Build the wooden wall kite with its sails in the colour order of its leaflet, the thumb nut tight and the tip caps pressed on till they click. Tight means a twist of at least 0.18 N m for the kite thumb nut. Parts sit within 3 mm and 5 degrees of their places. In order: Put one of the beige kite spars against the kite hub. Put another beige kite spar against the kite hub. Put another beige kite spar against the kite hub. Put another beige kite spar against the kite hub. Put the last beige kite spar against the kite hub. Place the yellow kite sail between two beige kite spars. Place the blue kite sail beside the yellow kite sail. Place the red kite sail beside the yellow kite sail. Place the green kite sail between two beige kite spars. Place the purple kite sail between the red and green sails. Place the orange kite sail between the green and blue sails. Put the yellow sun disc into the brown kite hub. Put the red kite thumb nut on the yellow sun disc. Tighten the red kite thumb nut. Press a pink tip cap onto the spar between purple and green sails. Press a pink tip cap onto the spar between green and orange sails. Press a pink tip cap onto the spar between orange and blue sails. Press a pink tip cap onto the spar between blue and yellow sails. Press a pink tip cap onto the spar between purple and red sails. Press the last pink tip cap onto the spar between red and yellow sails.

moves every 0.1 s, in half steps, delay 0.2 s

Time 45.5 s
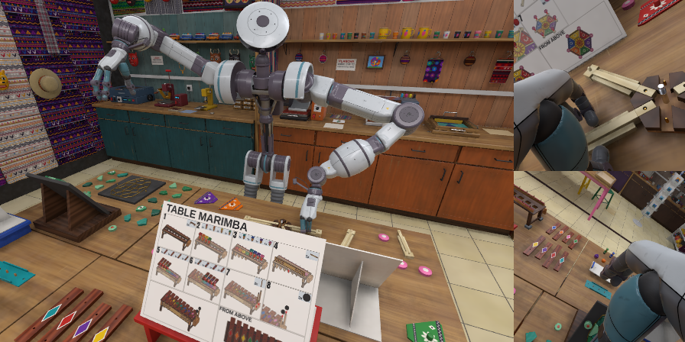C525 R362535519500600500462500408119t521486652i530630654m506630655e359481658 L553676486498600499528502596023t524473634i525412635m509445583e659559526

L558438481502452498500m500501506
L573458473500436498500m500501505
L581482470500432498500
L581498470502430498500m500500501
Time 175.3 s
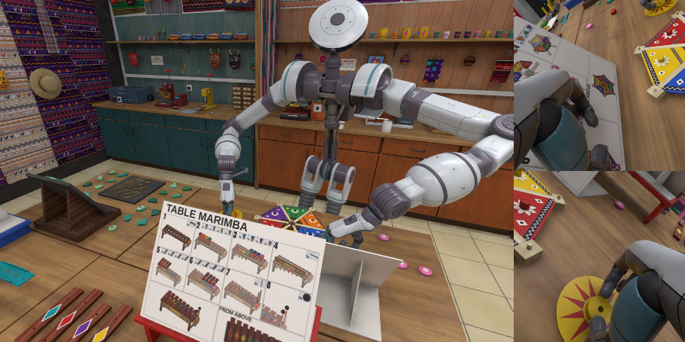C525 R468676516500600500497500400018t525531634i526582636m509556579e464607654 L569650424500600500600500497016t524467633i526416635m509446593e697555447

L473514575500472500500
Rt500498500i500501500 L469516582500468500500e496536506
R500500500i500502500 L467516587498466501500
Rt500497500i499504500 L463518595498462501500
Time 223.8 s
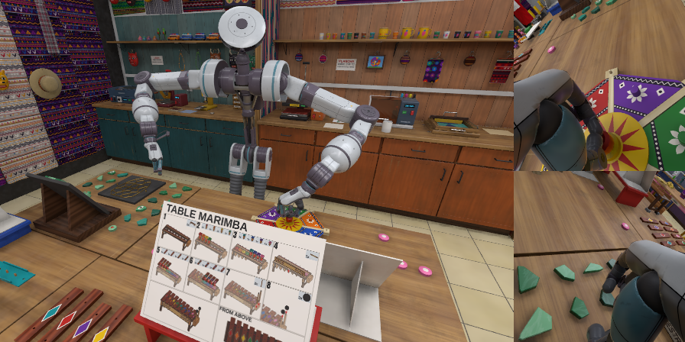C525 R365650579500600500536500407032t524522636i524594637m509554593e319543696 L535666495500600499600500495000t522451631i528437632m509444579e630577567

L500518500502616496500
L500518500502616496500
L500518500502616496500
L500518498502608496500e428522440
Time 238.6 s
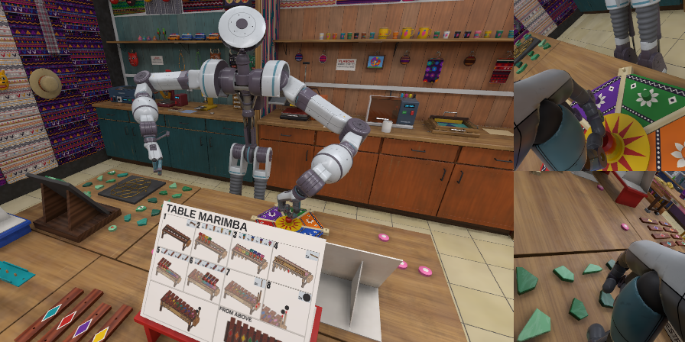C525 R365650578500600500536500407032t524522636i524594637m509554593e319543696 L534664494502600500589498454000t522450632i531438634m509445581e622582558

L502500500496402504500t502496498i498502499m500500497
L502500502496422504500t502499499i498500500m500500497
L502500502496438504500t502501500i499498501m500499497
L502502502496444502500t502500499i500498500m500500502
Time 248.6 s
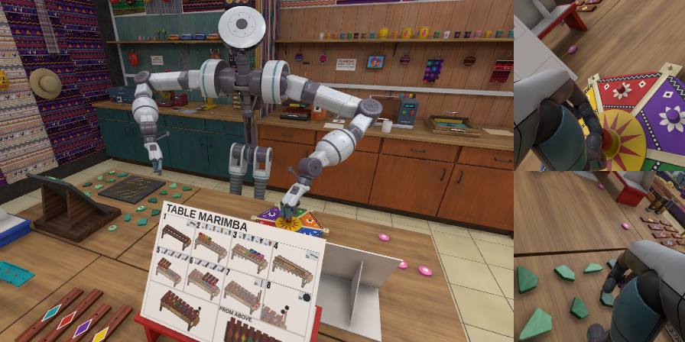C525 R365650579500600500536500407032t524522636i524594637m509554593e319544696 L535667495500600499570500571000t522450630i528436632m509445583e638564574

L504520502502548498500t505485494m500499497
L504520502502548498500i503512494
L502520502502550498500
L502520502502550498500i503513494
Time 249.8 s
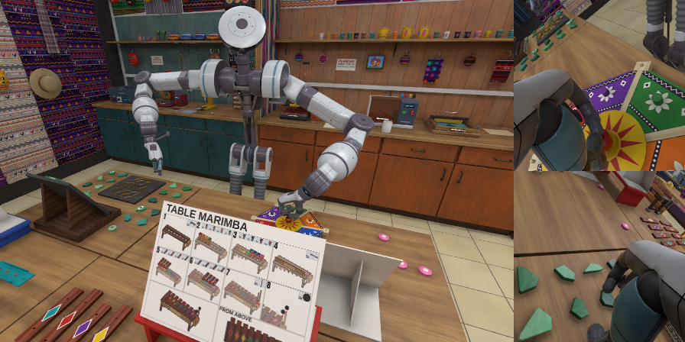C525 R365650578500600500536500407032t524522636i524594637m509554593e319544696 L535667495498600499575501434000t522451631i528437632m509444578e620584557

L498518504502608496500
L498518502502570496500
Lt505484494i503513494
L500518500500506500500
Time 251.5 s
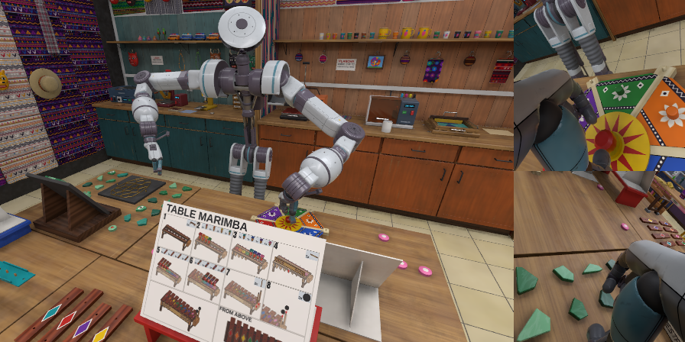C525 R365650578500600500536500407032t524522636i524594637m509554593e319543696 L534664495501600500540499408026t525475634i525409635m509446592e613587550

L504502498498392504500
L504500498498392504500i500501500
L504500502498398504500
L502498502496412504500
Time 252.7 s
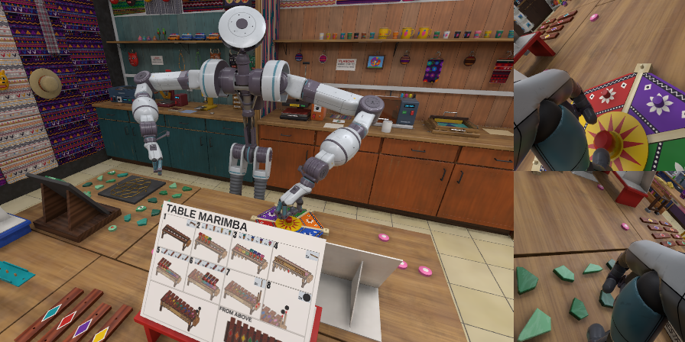C525 R365650578500600500536500407032t524522636i524594637m509554593e319543696 L535664495500600501582499558024t525473633i525411635m508446593e638562573

L498520498
L500522500
hold
L500506502
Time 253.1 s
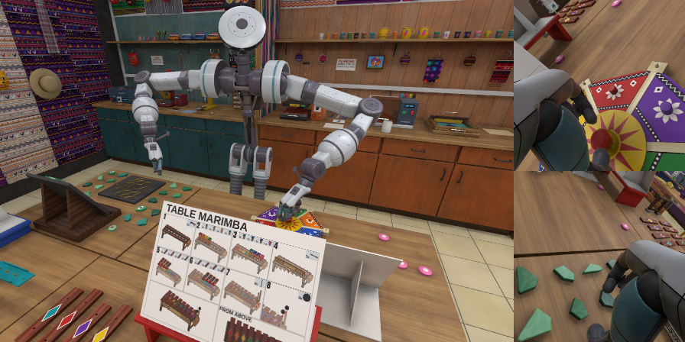C525 R365650578500600500536500407032t524522636i524594637m509554593e319543696 L535668495500600500575500566024t525473633i525411635m508446593e638566574

hold
hold
L500500500t500499500i500501500
Lt500496500i501504500
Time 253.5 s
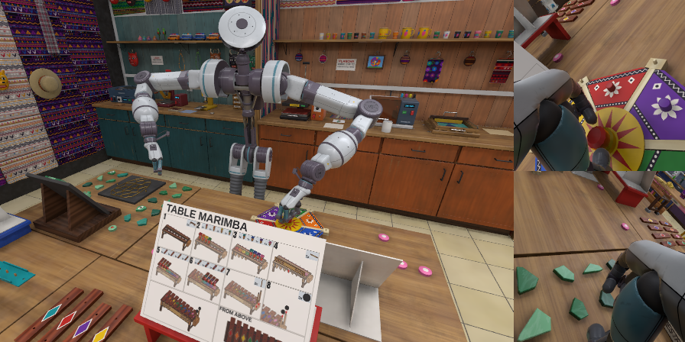C525 R365650578500600500536500407032t524522636i524594637m509554593e319543696 L535669495500600500575500566024t525473633i525411635m508446593e638566574

Lt500495500i501505500
Li500505500
Li500505500
Lt499498500i500504500
Lt499498500i500505500
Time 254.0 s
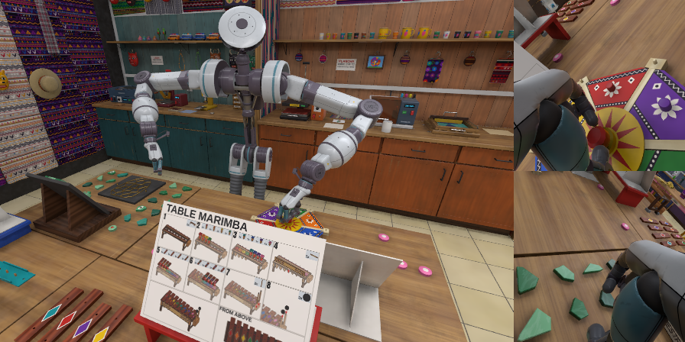C525 R365650578500600500536500407032t524522636i524594637m509554593e319543696 L535669495500600500575500566016t525468633i526417635m508446593e638566574

Lt500501500i500500501
Lt501497498i501504498m500500499
Lt501490496i502510495m500500496
Lt502485494i503515492
L502500500t501486495m500500496
L504502502t501485495i503516493m500500496
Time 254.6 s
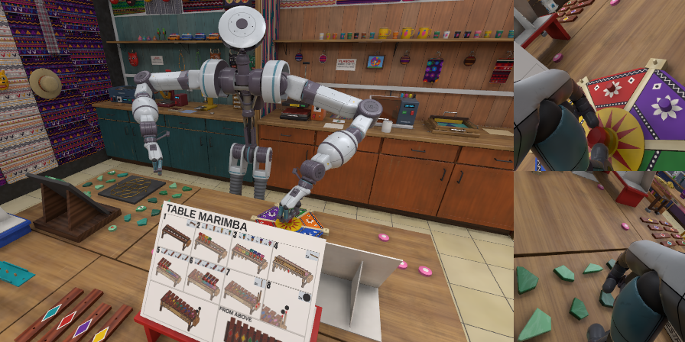C525 R365650578500600500536500407032t524522636i524594637m509554593e319543696 L535669495500600500575500566012t525466632i526420635m508446590e638566574

L504502502t501490497i502512496m500500496
Lt500493498i501509497m500500496
Lt500492497i501511495m500500496
Lt500490496i501512494m500500496
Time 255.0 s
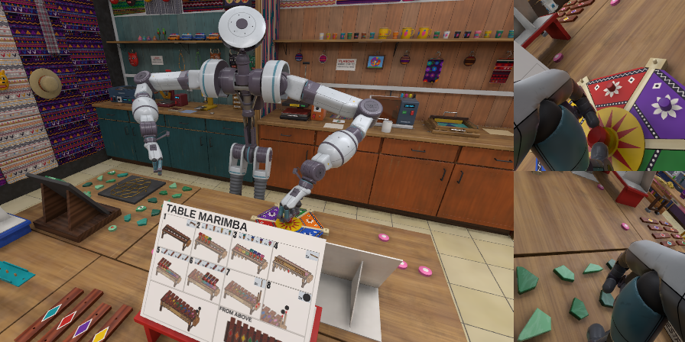C525 R365650578500600500536500407032t524522636i524594637m509554593e319543696 L536669495500600500575500566012t525466633i527420635m508446585e638565574

Lt501488496i502514494m500500496
Lt501487495i503515493m500499497
L504502500t501485494i503517492
L506502500m500499499
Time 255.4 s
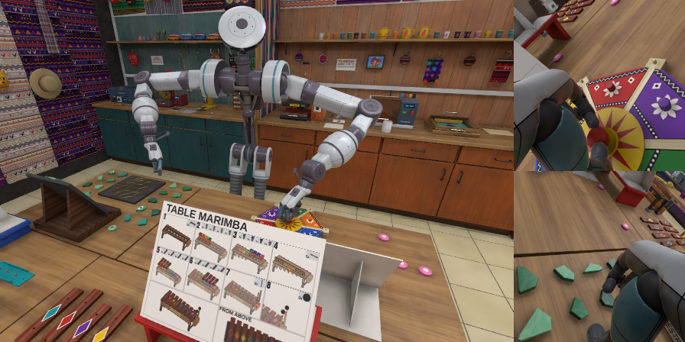C525 R365650578500600500536500407032t524522636i524594637m509554593e319543696 L536669495500600500575500566012t525465633i526420635m508445580e638565574

L506502502
hold
L504502500
hold
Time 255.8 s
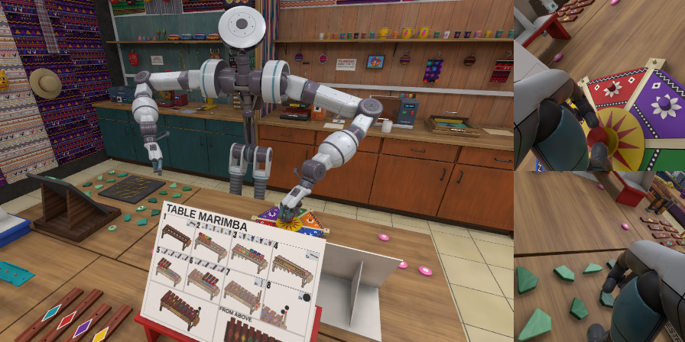C525 R365650578500600500536500407032t524522636i524594637m509554593e319543696 L536669495500600500575500566013t524465633i526420635m508444579e638565574

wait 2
L502506500
L502510500
L502512500
L502514500
L502516500500502500500
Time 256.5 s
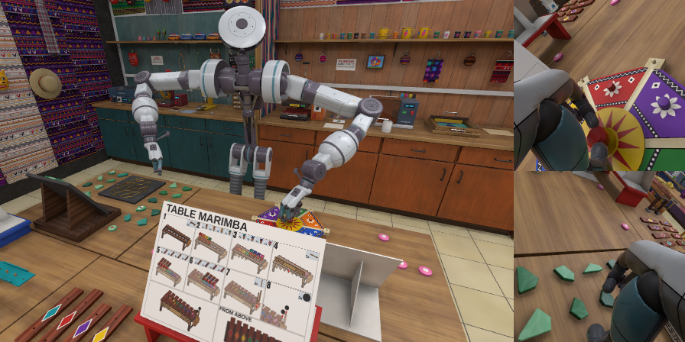C525 R365650578500600500536500407032t524522636i524594637m509554593e319544696 L537669495500600500575500566013t524465633i526420635m508444579e638565574

L502516500500510500500
L502516500502518500500
L502516500502524500500
L500516500502526500500
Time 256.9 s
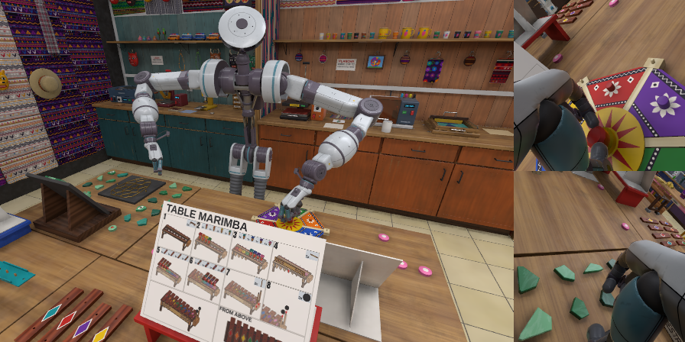C525 R365650579500600500536500407032t524522636i524594637m509554593e319544696 L537669495500600499578501562013t525465633i526420635m508444579e638564574

L500516500502528498500
L500516500502528500500
L500516500502530500500
L500516500500534500500
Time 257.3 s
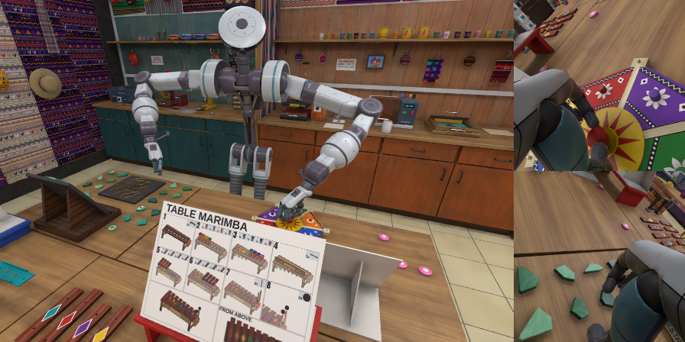C525 R365650578500600500536500407032t524522636i524594637m509554593e319544696 L536669495500600500588500547013t525466633i526420635m508444579e637565572

L500514500500538500500
L500516500502544500500
L500516500502550500500
L500516500502552500500
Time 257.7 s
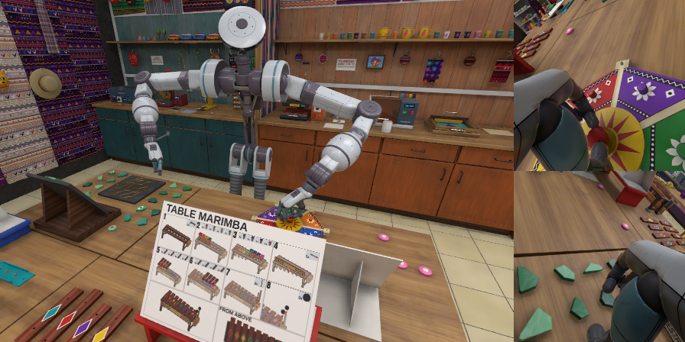C525 R365650578500600500536500407032t524522636i524594637m509554593e319544696 L536669495500600499597500523013t525466633i526420635m508444579e635569570

L498516500502554498500
L498516500502544498500
L500516500502524500500
L500516500
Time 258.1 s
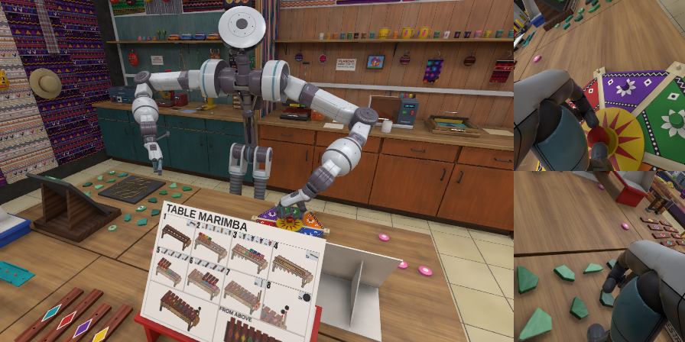C525 R365650578500600500536500407032t524522636i524594637m509554593e319544696 L536669495500600499599500486013t525466633i526420635m508444579e630577567

hold
hold
L500516500502508498500
L500516500502522498500
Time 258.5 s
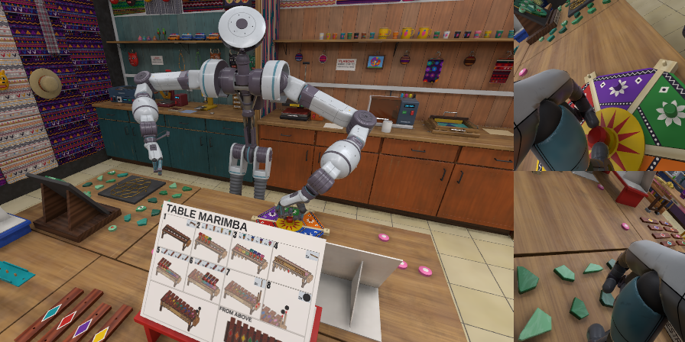C525 R365650578500600500536500407032t524522636i524594637m509554593e319544696 L536669495500600499598500480013t525466633i526420635m508444579e629578566

L500518500500536500500
L500518500500548500500
L498516500502556500500
L498516500502558498500
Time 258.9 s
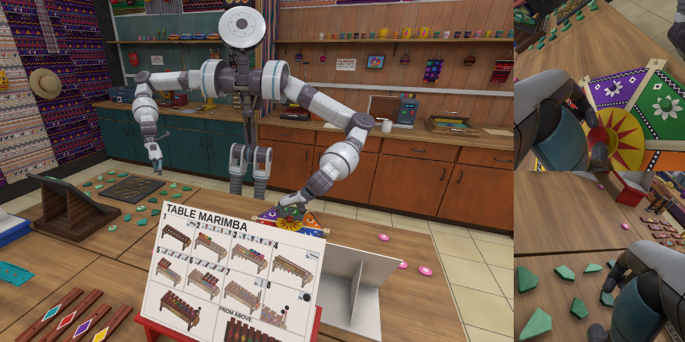C525 R365650578500600500536500407032t524522636i524594637m509554593e319544696 L536669495499600499593500463013t526466632i526420635m508444579e625582563

L498516500502548498500
L500516500502526498500
hold
hold
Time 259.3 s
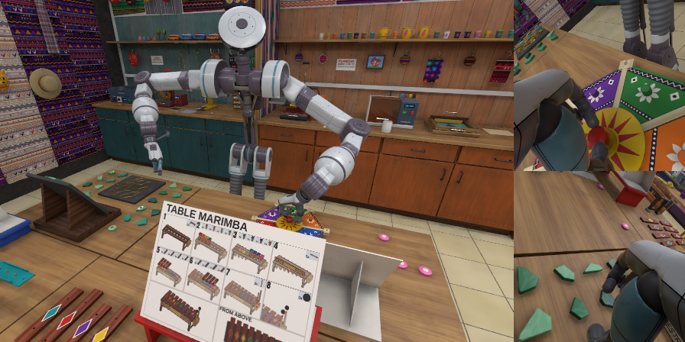C525 R365650578500600500536500407032t524522636i524594637m509554593e319544696 L536669495499600499574500432013t526466632i526420635m508444579e619587557

L500516500502502500500
L500516500502512500500
L500516500500522498500
L500516500500532498500
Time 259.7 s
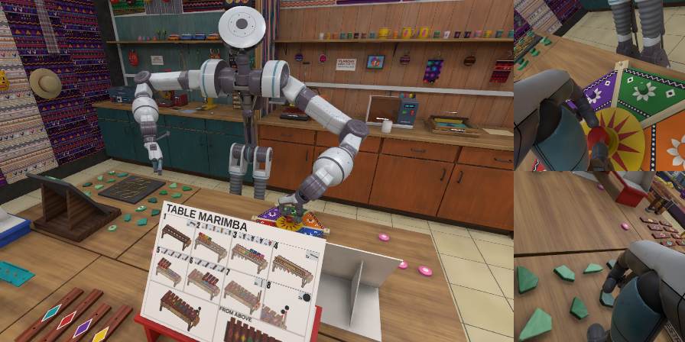C525 R365650578500600500536500407032t524522636i524594637m509554593e319543696 L536669495499600500572500431013t526466632i526420635m508444579e617588557

L500518500502538500500
L500516498502542500500
L500516500502542498500
L498516500500528498500
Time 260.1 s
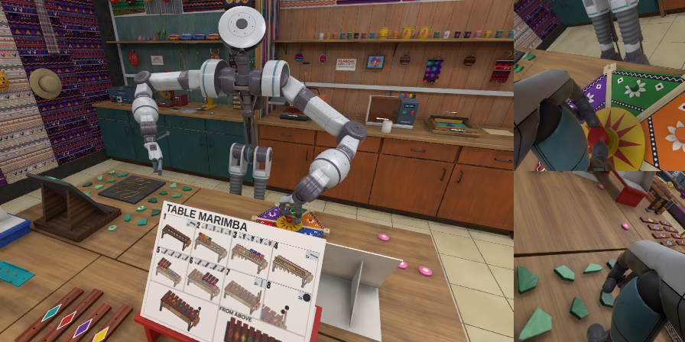C525 R365650578500600500536500407032t524522636i524594637m509554593e319544696 L535669495499600500554500416013t526466632i526420635m508444579e613590553

hold
hold
L500516498502504500500
L500516498502516500500
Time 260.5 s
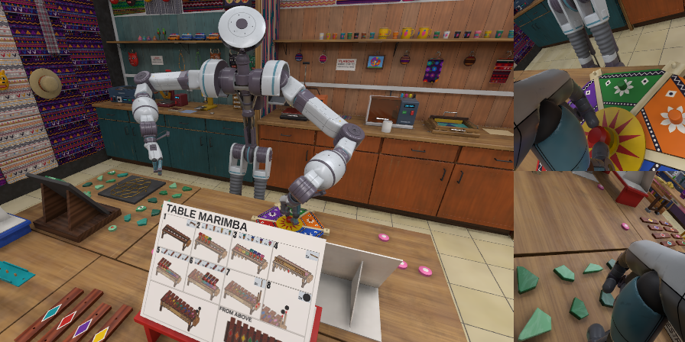C525 R365650578500600500536500407032t524522636i524594637m509554593e319543696 L535669495500600499540500408013t526466632i526420635m508444579e611591551

L500516500500532500500
L498516500500548498500
L498516500502556498500
L498516498502540498500
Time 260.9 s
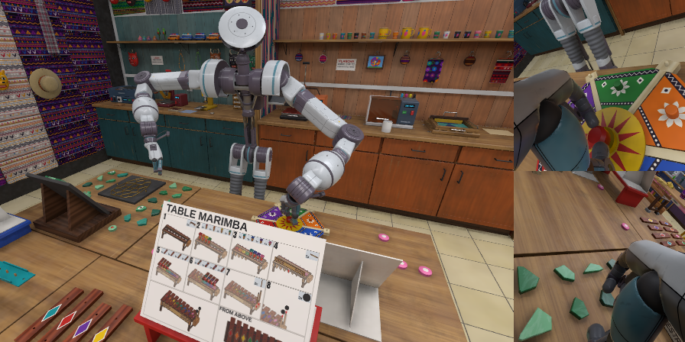C525 R365650578500600500536500407032t524522636i524594637m509554593e319543696 L535669495500600499520500402013t527466632i526420635m508444579e607592548

L500516498500518500500
L500516498500506500500
hold
hold
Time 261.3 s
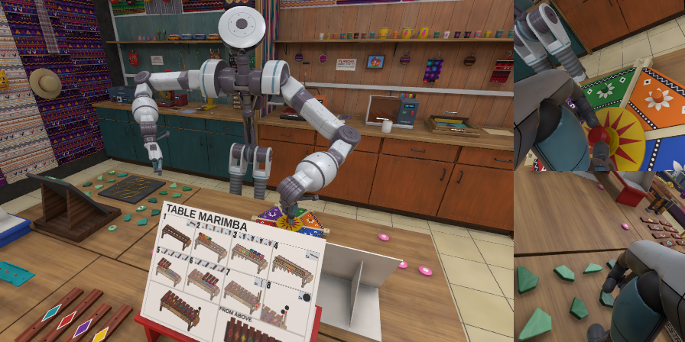C525 R365650578500600500536500407032t524522636i524594637m509554593e319543696 L535669495499600499503499400013t527465632i526420635m508444579e605592546

L500516498500508500500
L500516498500516500500
L500518498502524500500
L500516498502526498500
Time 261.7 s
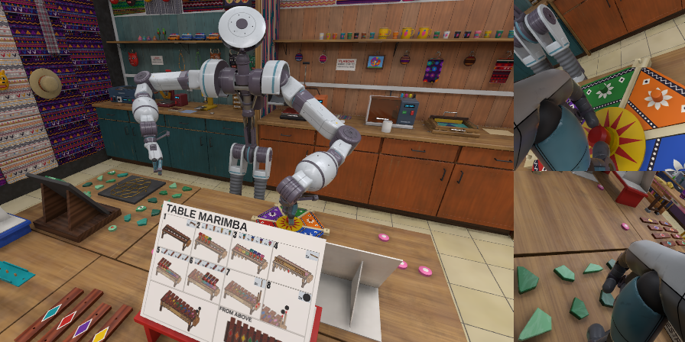C525 R365650578500600500536500407032t524522636i524594637m509554593e319543696 L535669495499600499499499400013t527465632i526420635m508444579e604592546

L500516498500520498500
hold
L500516498
hold
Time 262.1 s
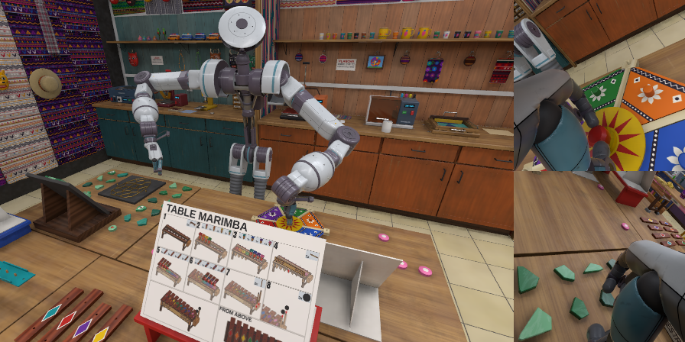C525 R365650578500600500536500407032t524522636i524594637m509554593e319543696 L535669495500600499485499401013t528465632i526419635m508444579e603592544

hold
L500516498502514500500
L500516498502528500500
L500516498500524500500
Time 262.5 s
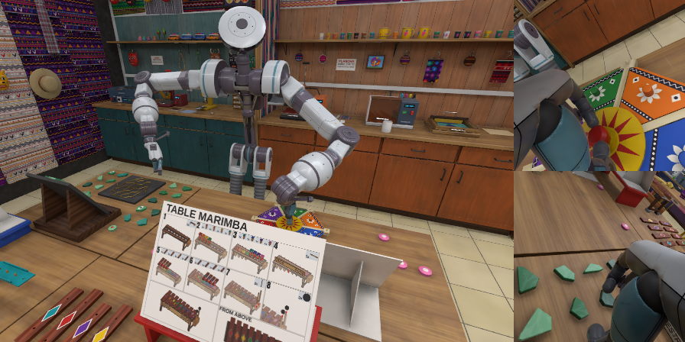C525 R365650578500600500536500407032t524522636i524594637m509554593e319543696 L535669495500600500482500402013t528465632i526419635m508444579e603592544

hold
hold
L500508498t498488496i502514494e496496494
L500502498502502500500t499495498i501506498e500488492
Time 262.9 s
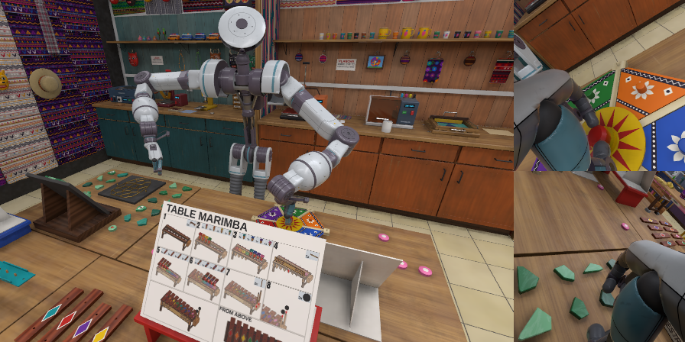C525 R365650578500600500536500407032t524522636i524594637m509554593e319543696 L535669496500600499473499404013t528465632i526419635m508444579e602592543

L500500496t500501500i500499500
hold
L500500498t500502500
L502496498500498500500i500500499e504484492
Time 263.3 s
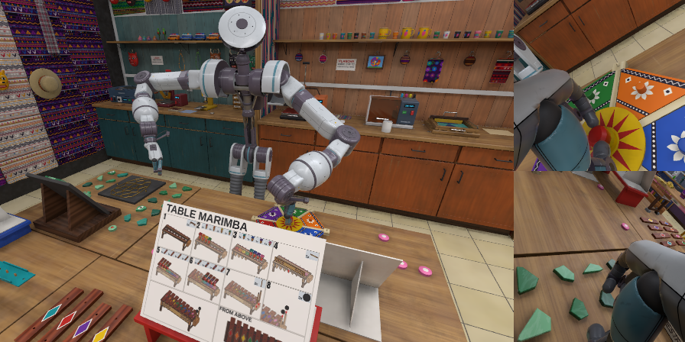C525 R365650578500600500536500407032t524522636i524594637m509554593e319543696 L535669495500600500472500404014t528466632i526418635m508444579e602590542

L510480488500488500500t500503500i500498500e512466488
L522466476500476500500t499506501i499493500m500501503e518456490
L538470456500456500500t498509502i499489500m500501508e522464498
L554484442500438502500t496509505i498490503m500502509e522478506
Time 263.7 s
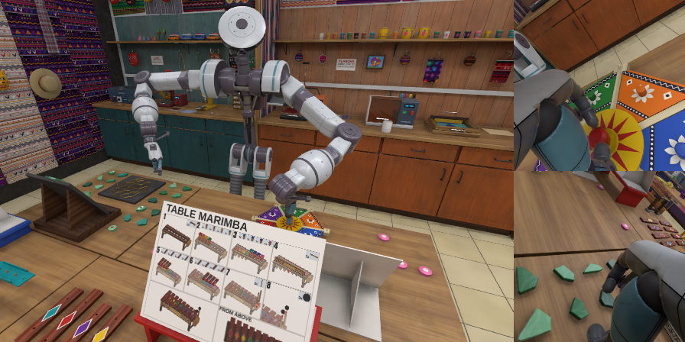C525 R365650578500600500536500407032t524522636i524594637m509554593e319543696 L537665493500600500481500402019t528470632i525415635m508445580e604585541

L562498434502428502500t497505503m500500509e520488512
L564498430500428500500t498502502m500500506
L562502432500428500500
L562504434498428500500m500500502
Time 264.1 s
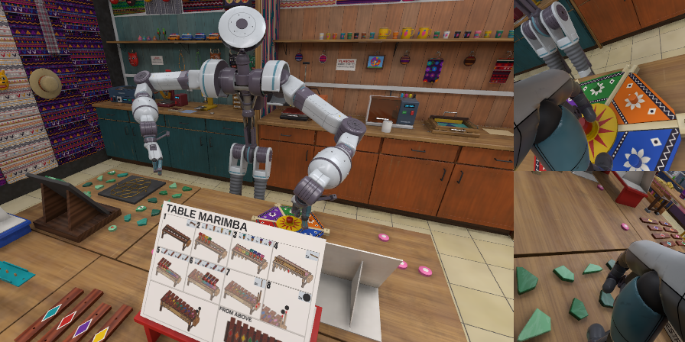C525 R365650578500600500536500407032t524522636i524594637m509554593e319543696 L549662479500600501528500404032t524478636i524405638m508446591e608581542

L562500432496428500500i500501500
L562502432498428500500
L562502432498428500500
L562504432496428500500
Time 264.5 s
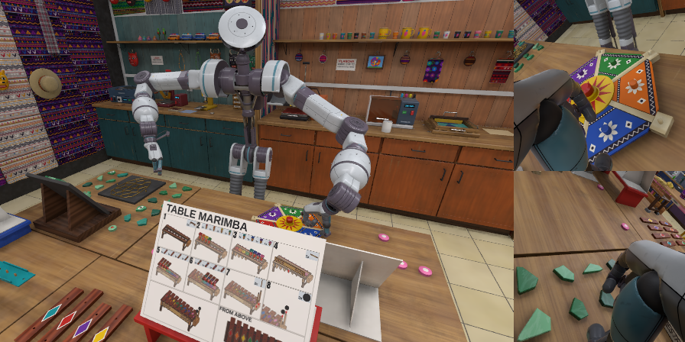C525 R365650578500600500536500407032t524522636i524594637m509554593e319543696 L562662465500600501573501431031t524478637i524406638m508446593e610580544

L562502432496428500500
L562502436498426500500
L564502440498426498500
L568502446496428498500
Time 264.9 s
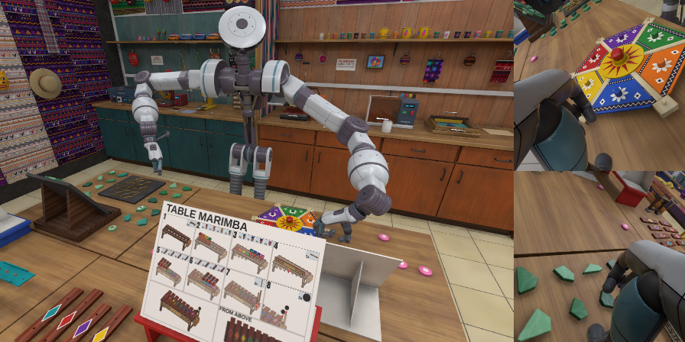C525 R365650578500600500536500407032t524522636i524594637m509554593e319543696 L574663450499600501597501478031t524478637i524406638m508446593e612580545

L570500454496428498500
L572502460496428498500
L574500468496428500500e546476538
L578500474496428500500
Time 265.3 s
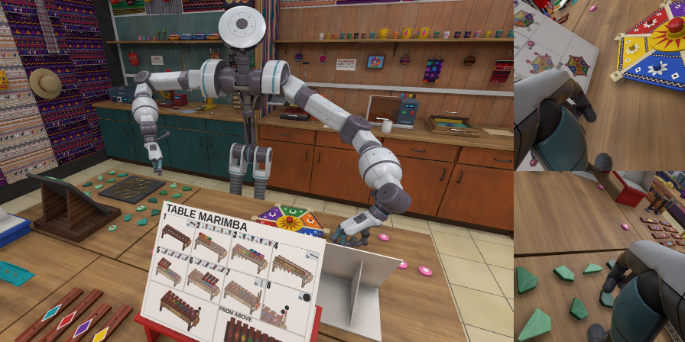C525 R365650578500600500536500407032t524522636i524594637m509554593e319543696 L589663440500600502595499530031t524478637i524406638m508446593e617579550

L582500480496428498500
L580502486496428498500
L582500488496428498500
L582500488496428498500
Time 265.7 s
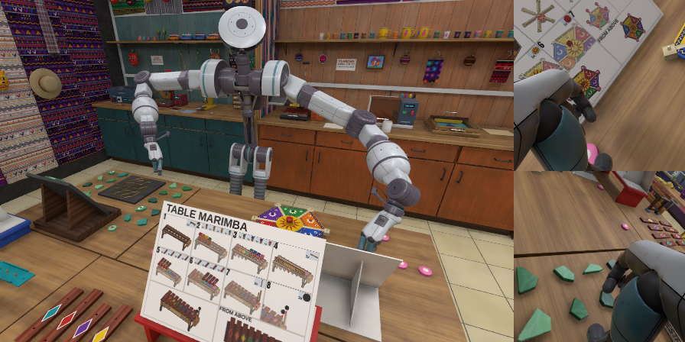C525 R365650578500600500536500407032t524522636i524594637m509554593e319543696 L606663435500600501568499574031t524478637i524406638m508446593e626572558

L578500490496430498500
L574502490498434498500
L570500490498438498500
L568500490498440498500
